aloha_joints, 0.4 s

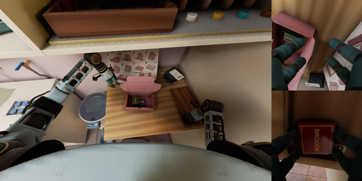R joints -19 13 23 109 19 -96 53, 303 -406 885, 0 0 -100, 35 -94 0, 51, tips 18 -33 131, 19 33 131, -19 33 131, -19 -33 131. L joints 43 34 -42 90 67 -91 -119, 509 145 1041, 0 -34 -94, 91 39 -14, 38, tips 19 27 131, 19 -27 131, -19 -27 131, -19 27 131. Torso joints 870. Base. Head 0 58. Camera 122 0 1556, 53 0 -85, 0 -100 0
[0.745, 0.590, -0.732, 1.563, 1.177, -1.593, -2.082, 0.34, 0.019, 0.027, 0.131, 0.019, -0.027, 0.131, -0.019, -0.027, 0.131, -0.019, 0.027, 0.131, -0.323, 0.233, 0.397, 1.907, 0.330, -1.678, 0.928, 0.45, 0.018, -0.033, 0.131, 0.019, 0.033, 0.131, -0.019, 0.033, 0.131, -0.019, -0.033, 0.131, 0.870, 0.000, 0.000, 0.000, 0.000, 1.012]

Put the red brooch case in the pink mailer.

[0.745, 0.590, -0.731, 1.563, 1.177, -1.593, -2.083, 0.34, 0.019, 0.027, 0.131, 0.019, -0.027, 0.131, -0.019, -0.027, 0.131, -0.019, 0.027, 0.132, -0.318, 0.269, 0.405, 2.053, 0.371, -1.823, 0.902, 0.32, 0.018, -0.023, 0.129, 0.019, 0.017, 0.127, -0.019, 0.017, 0.127, -0.019, -0.016, 0.127, 0.870, 0.000, 0.000, 0.000, 0.000, 1.012]
